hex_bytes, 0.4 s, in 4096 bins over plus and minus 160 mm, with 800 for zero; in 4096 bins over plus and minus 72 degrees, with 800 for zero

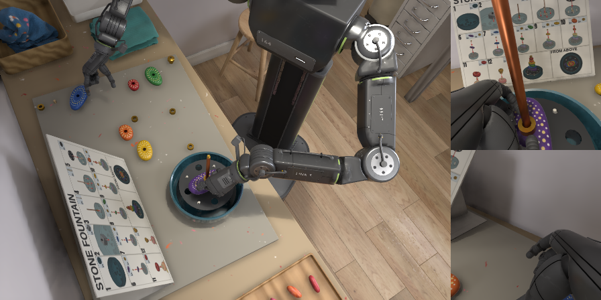R -335 945 720, 15 90 -40, -85 -8 -51, 48, tips 13 -2 105, 13 80 105, 6 37 63, -8 34 56, -18 33 50. L 14 965 423, -37 85 38, 73 0 69, 19, tips 13 -17 91, 14 -61 91, 5 -37 56, -9 -35 49, -18 -34 45. Base. Camera 1068, 6 88 48, 100 -7 0

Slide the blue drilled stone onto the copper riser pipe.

7228508267C88048726228017F28008008178008008008008008008008008008007418166908267FA7F6BE78008008008008008008007FE82580280782580B80F823800800800
